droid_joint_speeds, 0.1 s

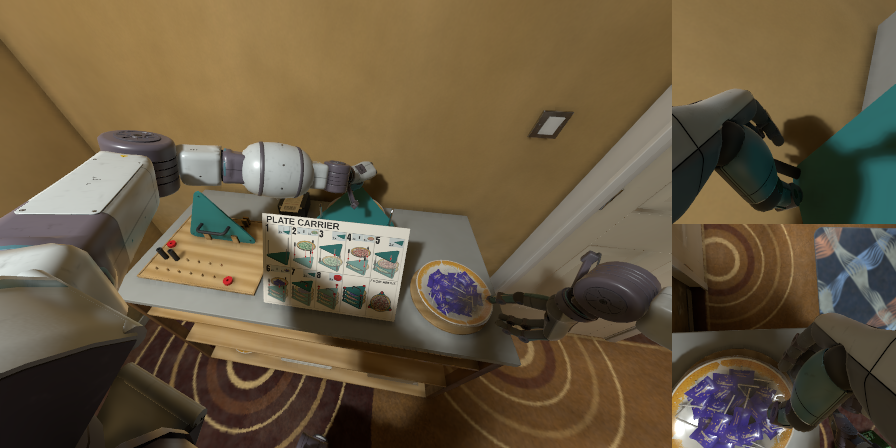R joints 74 72 -87 121 74 -69 162, 523 -287 112, 27 65 -71, -26 -66 -70, 48, tips 21 24 153, 30 92 155, 6 93 155. L joints 88 49 -100 97 9 -41 54, 843 218 182, 54 25 -80, -77 54 -35, 40, tips 21 -16 153, 22 -100 155, 9 -54 93. Torso joints 557. Base. Head 22 46. Camera 119 30 708, 65 26 -72, 37 -93 0

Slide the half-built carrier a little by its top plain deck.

[0.00, 0.00, 0.00, 0.01, 0.00, 0.00, 0.00, 0.60, 0.000, 0.000, 0.000, 0.000, 0.000, 0.000, 0.000, 0.000, 0.000, 0.15, 0.04, -0.20, -0.04, 0.07, 0.37, -0.45, 0.66, 0.000, 0.000, 0.000, 0.000, 0.000, 0.000, 0.000, 0.000, 0.000, 0.000, 0.000, 0.000, 0.00, 0.00, 0.00]
